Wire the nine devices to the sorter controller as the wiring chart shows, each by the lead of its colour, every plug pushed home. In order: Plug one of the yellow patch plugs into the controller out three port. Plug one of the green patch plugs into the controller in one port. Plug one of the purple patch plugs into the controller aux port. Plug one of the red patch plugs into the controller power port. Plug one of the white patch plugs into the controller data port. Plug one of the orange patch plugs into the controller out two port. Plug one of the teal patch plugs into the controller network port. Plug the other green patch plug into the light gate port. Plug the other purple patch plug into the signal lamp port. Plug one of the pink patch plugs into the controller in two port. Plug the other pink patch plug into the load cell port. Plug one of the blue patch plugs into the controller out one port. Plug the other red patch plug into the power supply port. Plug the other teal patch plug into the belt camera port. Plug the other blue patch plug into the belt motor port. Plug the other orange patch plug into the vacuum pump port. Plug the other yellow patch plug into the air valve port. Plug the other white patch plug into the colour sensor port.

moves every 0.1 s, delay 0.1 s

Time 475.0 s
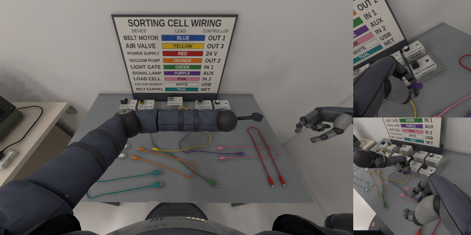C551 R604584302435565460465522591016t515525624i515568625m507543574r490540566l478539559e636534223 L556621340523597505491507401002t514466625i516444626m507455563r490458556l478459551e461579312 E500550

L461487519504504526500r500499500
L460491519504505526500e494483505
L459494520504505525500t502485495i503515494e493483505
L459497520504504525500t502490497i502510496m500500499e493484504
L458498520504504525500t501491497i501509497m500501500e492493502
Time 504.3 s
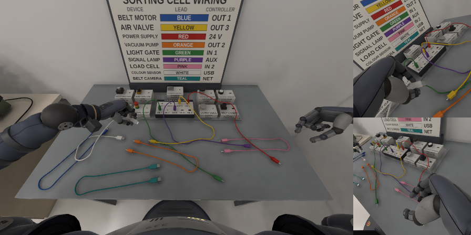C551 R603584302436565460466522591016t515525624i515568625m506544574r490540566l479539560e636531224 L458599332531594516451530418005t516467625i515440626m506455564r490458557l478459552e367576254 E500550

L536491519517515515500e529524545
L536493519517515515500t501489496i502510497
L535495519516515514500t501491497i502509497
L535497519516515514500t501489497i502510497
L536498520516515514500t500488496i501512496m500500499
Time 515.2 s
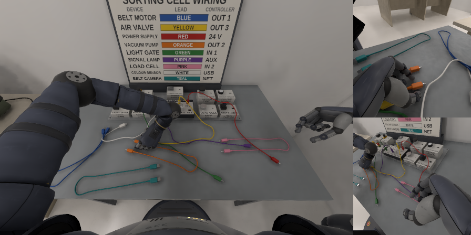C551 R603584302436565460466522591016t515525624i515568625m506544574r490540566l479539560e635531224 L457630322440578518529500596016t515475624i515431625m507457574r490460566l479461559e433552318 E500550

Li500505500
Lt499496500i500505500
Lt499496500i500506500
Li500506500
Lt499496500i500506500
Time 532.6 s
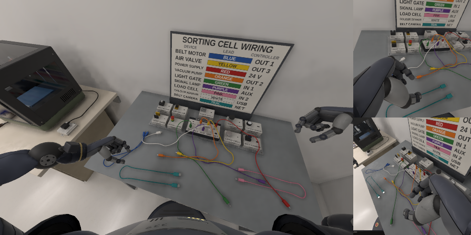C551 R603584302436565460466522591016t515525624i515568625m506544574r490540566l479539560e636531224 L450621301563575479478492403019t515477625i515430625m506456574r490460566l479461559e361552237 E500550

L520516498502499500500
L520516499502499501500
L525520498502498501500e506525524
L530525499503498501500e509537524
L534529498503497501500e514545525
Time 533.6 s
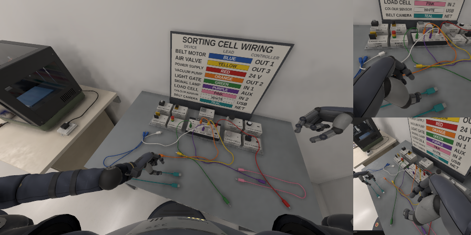C551 R603585302436565460466522591016t515525624i515568625m506544574r490540566l479539560e636531223 L484651299562578490484500401019t515477625i515430625m506456574r490460566l479461559e375590262 E500550

L517526498
L508514498
L502504499
hold
hold
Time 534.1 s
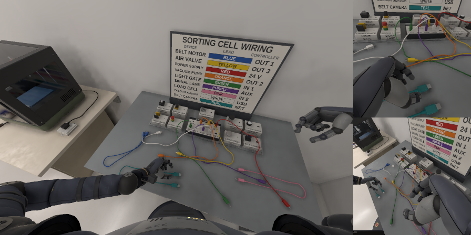C551 R603585302436565460466522591016t515525624i515568625m506544574r490540566l479539560e636531224 L493662298562578491485500401019t515477625i515430625m506456574r490460566l479461559e384602262 E500550

L505509499500500501500
L511517498500500502500
L511517498
L508513498
L505509499e506505502
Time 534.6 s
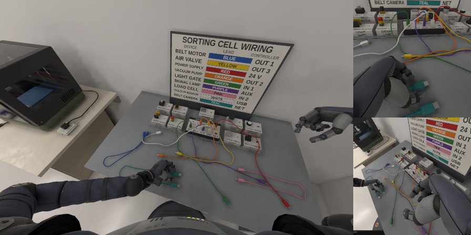C551 R603585302436565460466522591016t515525624i515568625m506544574r490540566l479539560e635531224 L496668297560579491485500401019t515477625i515430625m506456574r490460566l479461559e388606262 E500550

L503505499
L501502500
hold
hold
Lt499495500i500504500
Lt499494500
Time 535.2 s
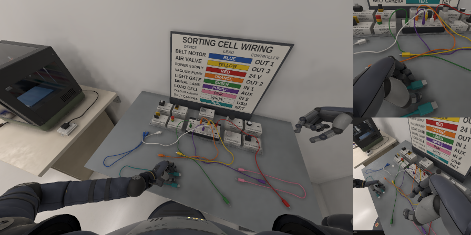C551 R603585302436565460466522591016t515525624i515568625m506544574r490540566l479539560e636531224 L498670297560579491485500401019t516477625i515430625m506456574r490460566l479461559e390608263 E500550

Lt499494500i500505500
Lt499493499i500505500
Lt499494499i500505500
Lt498494500i500505500
Lt499496500i500506500
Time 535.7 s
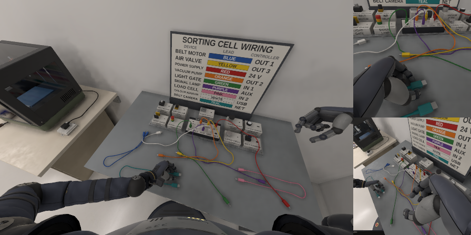C551 R603585302436565460466522591016t515525624i515568625m506544574r490540566l479539560e636531224 L498670297561579491485500401008t516469624i516437626m506456574r490460566l479461559e390608263 E500550

Lt499496500i500506500
Lt499497499i500504499
L500502499t500491497i501510496m500500498r500500498l500500499
Lt501485495i503515494m500500497r500500497l500500497
Lt501484494i503515494l501500497
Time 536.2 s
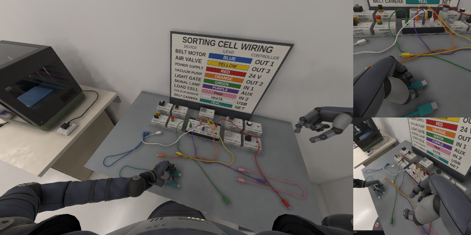C551 R603585302436565460466522591016t515525624i515568625m506544574r490540566l479539560e636531224 L498670297561579491485500401004t516467625i516440625m506456574r490460565l479461559e390608263 E500550

Lt500484495i502515495m500500497r500500497
Lm500500497r500500497l501499498
Li502515495m500500497l500500498
Lm500500497r500500497l500500498
Lm500500497l500500498
L500500500m500500497r500499497l500499498
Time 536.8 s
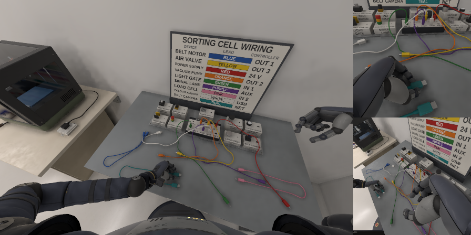C551 R603585302436565460466522591016t515525624i515568625m506544574r490540566l479539560e636531224 L498670297561579491485500401004t516467624i516440625m506456568r491460560l479460554e390608263 E500550

L500491501
L502479502t500487496i502513496m500500497l500499498
L507467507502502501500t501491497i502508497r499499498
L513460512505504503500t501493498i501507498m500499498r499499499l500499499e504490526
L520461516510510506500r499498499e511489535
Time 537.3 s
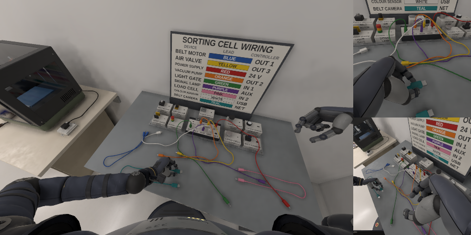C550 R603584302436565460466522591016t515525624i515568625m506544574r490540566l479539560e636531224 L500659300559580492483502401004t515467624i516440626m507456564r490459557l479459552e389605266 E500550

L524465519515515509500t501492498i501508498r500499500e517488540
L525471520518517511500t500493498
L525477520518517511500
L525481520518517511500
L525483520518517511500t501493498m500501501r500500501
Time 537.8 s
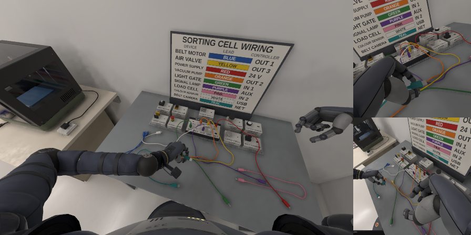C551 R603584302436565460466522591016t515525624i515568625m506544574r490540566l479539560e636531223 L513643310543590503454525415005t516467624i516439626m507455563r490458556l478458551e398599286 E500550

L526485520518517511500e526480534
L526488521518517510500e526478531
L526490521519517510500e527477528
L526491521519516511500t501492498
L526493521518516511500
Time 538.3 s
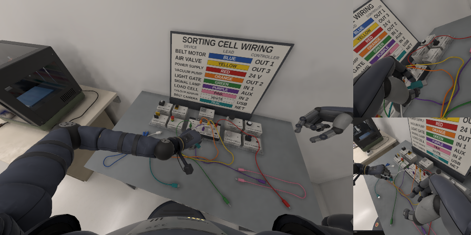C551 R603584302436565460466522591016t515525624i515568625m506544574r490540566l479539560e636531223 L527636322528593525424537447004t516467624i516439626m507456564r490458557l478458552e413588304 E500550

L526495521518517511500
L526496521518517511500t500490497i501510497m500499499r500499499
L526498521518517510500t500489497i501511496e532474516
L526500522518517510500t501487496i502513495
L526502522518517511500t501485495i502514495m500500499
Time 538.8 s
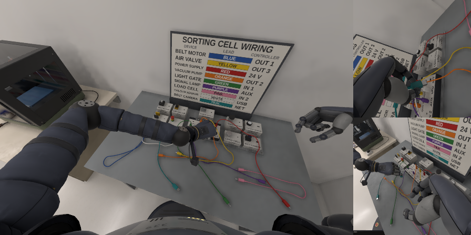C551 R603584302436565460466522591016t515525624i515568625m506544574r490540566l479539560e636531223 L541634335521585549406531487005t516467624i516440625m507455563r490457557l478458551e431574314 E500550

L526504521518517511500t501484495i503515495
L525506521518517510500
L524510521518517510500l500500499
L521516519517516510500e529505497
L514526512513512508500e518524493
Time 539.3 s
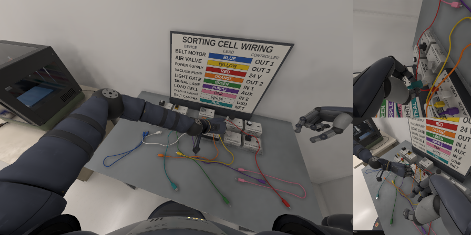C551 R603584302436565460466522591016t515525624i515568625m506544574r490540566l479539560e635531223 L556638348525568569404509526004t516466624i517440626m507455563r490457556l478458551e450566317 E500550

L507535505508507505500e510536490
L502534501504503502500e503538488
L499526500t501487496i501514495r499500499e499532489
L498515500t501489497i501512496e498519493
Lt499493498i500508498
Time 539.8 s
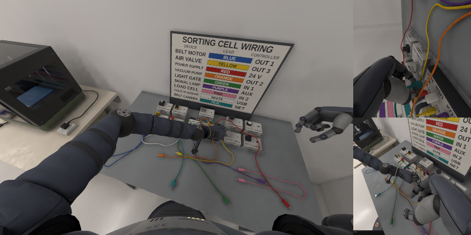C551 R603584302436565460466522591016t515525624i515568625m506544574r490540566l479539560e636531223 L559653350527562573407499536004t516466624i516440625m507455563r490457556l478458551e455581312 E500550

Lm500500501l500500501
Lr500500501
hold
hold
hold
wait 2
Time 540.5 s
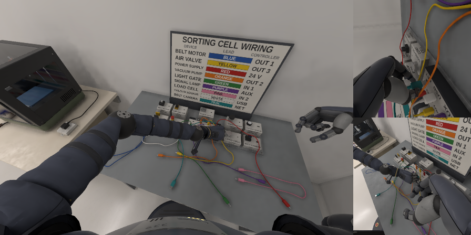C551 R603584302436565460466522591016t515525624i515568625m506544574r490540566l479539560e636531223 L559653350527562573407499535005t515467624i515439626m507455563r490457557l478458551e455583312 E500550

L500500499502501498500
L500501500504501497500
L499504500503500498500t500492498i501510497m500500501e493519491
L500504500i501509497
L503503502
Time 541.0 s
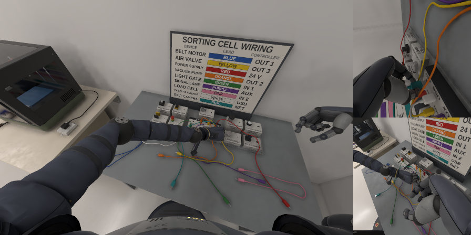C551 R603584302436565460466522591016t515525624i515568625m506544574r490540566l479539560e636531223 L559655350529559575407501536005t515467624i515439626m507455564r490457557l478458551e453589309 E500550

L507501504l501501501
L505500502
L502499500
hold
hold
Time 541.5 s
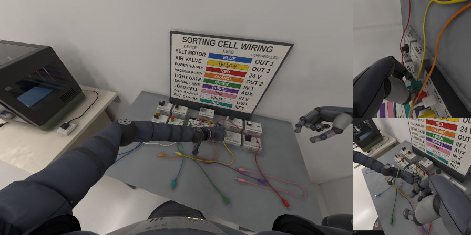C551 R603585302436565460466522591016t515525624i515568625m506544574r490540566l479539560e635531223 L561655351529559575407500536005t515467624i515440626m507455564r490457557l478459552e455589308 E500550

Le498506497
hold
L500502500
L500503500
L500503499
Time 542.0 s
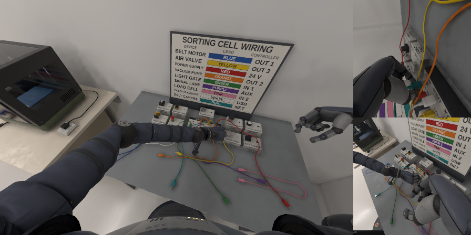C551 R603585302436565460466522591016t515525624i515568625m506544574r490540566l479539560e636531224 L561655352529559575407500536005t515467624i515440626m507455564r490457557l478459552e455591308 E500550

L499503500
hold
hold
Lt501489497i502511497e498506497
Lt502485495i503515495l500499500
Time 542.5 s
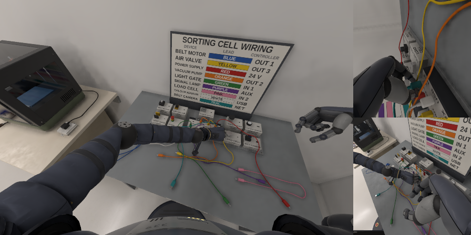C551 R603584302436565460466522591016t515525624i515568625m506544574r490540566l479539560e636531224 L561656352530559575407500536005t515467624i515439626m507455564r490457557l478459552e455592307 E500550

L499504501t502483494i503518494m500500499r500500499l500499499
L498507501t502480493i503521492
L497509501t502477491i504524490
L497509502t503475490i505527488
L496510503500500500500t504472488i506530486e499510493
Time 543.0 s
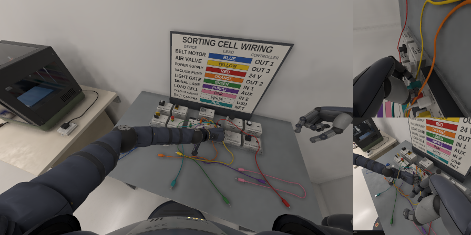C550 R603584302436565460466522591016t515525624i515568625m506544574r490540566l479539560e636531224 L560658352530558576407501536003t514465624i515439626m507455563r490457556l478458551e454595306 E500550

L495511503t505470486i507533484e498511493
L494511503
R500500502 L495508503
L497503503
L500500501
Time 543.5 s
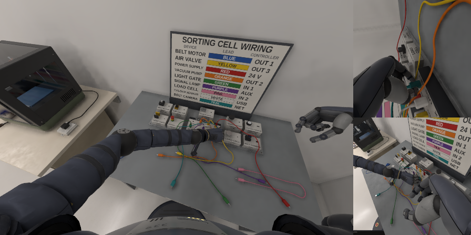C550 R603584303436565460466522591016t515525624i515568625m506544574r490540566l479539560e635531224 L560659352531558575407502537002t514464623i515439626m507455563r490457556l478458551e454598304 E500550

L500500501
L500500500
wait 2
Lt504473488i506530486
Lt502487495i503517493m500499503r500501504l500500502
Lt501503500i501500499m500503506r501504505l501503505
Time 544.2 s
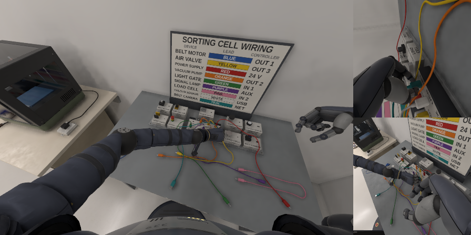C551 R603584302436565460466522591016t515525624i515568625m506544574r490540566l479539560e635531224 L560659352530558575407501536002t515464624i515439626m507455563r490457556l478458551e454597304 E500550

Lt500509501i500494500m500501506r500502505l501503507
Lt500510501i499493500l501502506
Lt500510501i499494500m499500503r500500502
Lt501508501i500498500m499500502r500500502
Lt501506500m500500502r500500502
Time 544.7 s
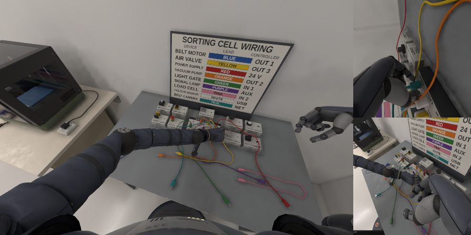C551 R603584302436565460466522591016t515525624i515568625m506544574r490540566l479539560e635531224 L560659352530558576407501536013t514473624i515432625m506457570r490460563l478461559e454597304 E500550

L498498498t501506500i500501500m500500502r500500502l500500501
L496493493m500500502r500500502
L493485486m500500502r500500502e482502500
L490476479
L491469473498499499500i500499500
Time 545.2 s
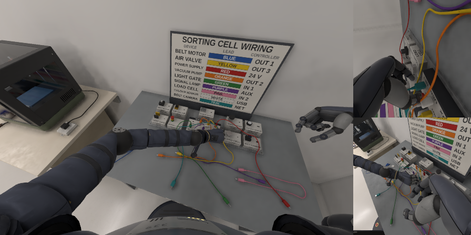C551 R603584302436565460466522591016t515525624i515568625m506544574r490540566l479539560e635531223 L558654347530558575407501536018t515478624i515432626m506457573r490460566l478461560e450597304 E500550

L492463471495498499500t500499500
L494466471489496499500t500497500m500500501
L497477472482492498500
L499487473477489498500
L499493474476489497500
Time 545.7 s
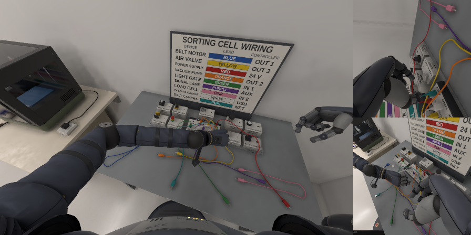C551 R603584302436565460466522591016t515525624i515568625m506544574r490540566l479539560e636531224 L554639331525573564404510526017t516476624i515431626m507457574r490460566l478461560e441593307 E500550

L498496474476489497500
L497498474476489497500
L498500475476489497500
L498503476476489497500
L499504475476489497500
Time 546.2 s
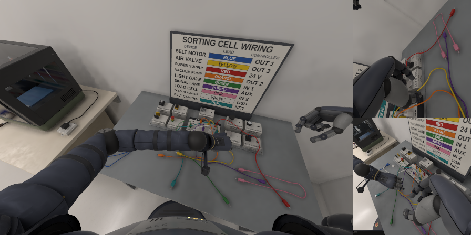C551 R603584302436565460466522591016t515525624i515568625m506544574r490540566l479539560e636531224 L553639315519594529402521498017t516476624i515431626m507457574r490460566l478461560e440598304 E500550

L498506474476489498500
L498507474476489497500e497514488
L498508474476489497500
L498510474476490497500
L498513473476490497500
